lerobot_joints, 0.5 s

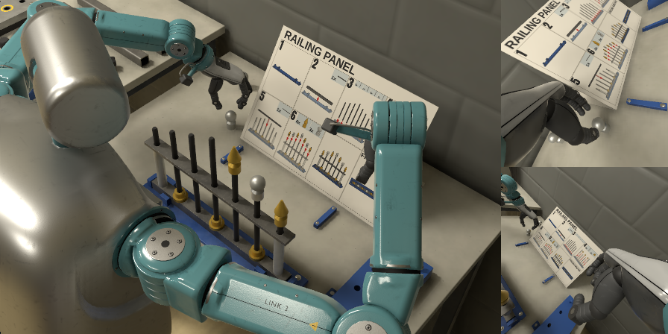R joints 105 78 -55 112 102 -88 24, 453 -333 351, -6 16 -98, 96 30 -1, 27, tips 16 18 106, 16 76 108, 6 44 74. L joints 98 41 -99 86 79 -42 14, 627 168 80, 0 0 -100, -81 59 0, 37, tips 15 -21 124, 24 -72 125, 6 -73 125. Torso joints 217. Base. Camera -216 -690 1117, 50 47 -73, 68 -73 0
{"right_j1.pos": 105.3, "right_j2.pos": 77.8, "right_j3.pos": -54.8, "right_j4.pos": 111.7, "right_j5.pos": 101.6, "right_j6.pos": -87.9, "right_j7.pos": 24.1, "right_grip.pos": 28, "right_thumb_x.pos": 16.3, "right_thumb_y.pos": 17.6, "right_thumb_z.pos": 106.3, "right_index_x.pos": 16.1, "right_index_y.pos": 76.1, "right_index_z.pos": 108.0, "right_middle_x.pos": 6.3, "right_middle_y.pos": 43.7, "right_middle_z.pos": 74.0, "left_j1.pos": 98.0, "left_j2.pos": 40.9, "left_j3.pos": -98.7, "left_j4.pos": 86.0, "left_j5.pos": 79.2, "left_j6.pos": -42.0, "left_j7.pos": 13.6, "left_grip.pos": 38, "left_thumb_x.pos": 14.8, "left_thumb_y.pos": -20.8, "left_thumb_z.pos": 124.3, "left_index_x.pos": 23.8, "left_index_y.pos": -72.4, "left_index_z.pos": 125.5, "left_middle_x.pos": 6.4, "left_middle_y.pos": -72.6, "left_middle_z.pos": 125.3, "t1.pos": 217.0, "forward.pos": 0.0, "left.pos": 0.0, "turn_left.pos": 0.0}

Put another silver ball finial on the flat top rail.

{"right_j1.pos": 105.3, "right_j2.pos": 77.8, "right_j3.pos": -54.8, "right_j4.pos": 111.7, "right_j5.pos": 101.6, "right_j6.pos": -87.9, "right_j7.pos": 24.1, "right_grip.pos": 29, "right_thumb_x.pos": 16.2, "right_thumb_y.pos": 17.5, "right_thumb_z.pos": 106.3, "right_index_x.pos": 16.0, "right_index_y.pos": 76.0, "right_index_z.pos": 108.0, "right_middle_x.pos": 6.3, "right_middle_y.pos": 43.7, "right_middle_z.pos": 74.2, "left_j1.pos": 93.1, "left_j2.pos": 39.4, "left_j3.pos": -99.3, "left_j4.pos": 82.9, "left_j5.pos": 76.4, "left_j6.pos": -38.0, "left_j7.pos": 13.3, "left_grip.pos": 38, "left_thumb_x.pos": 14.9, "left_thumb_y.pos": -20.4, "left_thumb_z.pos": 124.3, "left_index_x.pos": 23.7, "left_index_y.pos": -71.8, "left_index_z.pos": 125.4, "left_middle_x.pos": 6.4, "left_middle_y.pos": -72.3, "left_middle_z.pos": 125.2, "t1.pos": 217.0, "forward.pos": -0.2, "left.pos": 0.0, "turn_left.pos": 0.0}
